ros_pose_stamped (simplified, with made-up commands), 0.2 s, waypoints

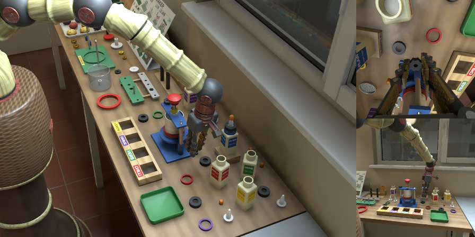R 721 -196 957, -9 16 -98, -88 -47 0, 25. Base. Camera 516 -1274 2001, 10 76 -64, 99 -12 1
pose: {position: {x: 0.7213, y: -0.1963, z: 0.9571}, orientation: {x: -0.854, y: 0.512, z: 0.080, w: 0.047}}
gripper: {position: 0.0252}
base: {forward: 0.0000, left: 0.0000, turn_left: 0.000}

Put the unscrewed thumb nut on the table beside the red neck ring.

pose: {position: {x: 0.7159, y: -0.2472, z: 0.9579}, orientation: {x: -0.830, y: 0.549, z: 0.081, w: 0.052}}
gripper: {position: 0.0214}
base: {forward: 0.0005, left: 0.0000, turn_left: 0.000}
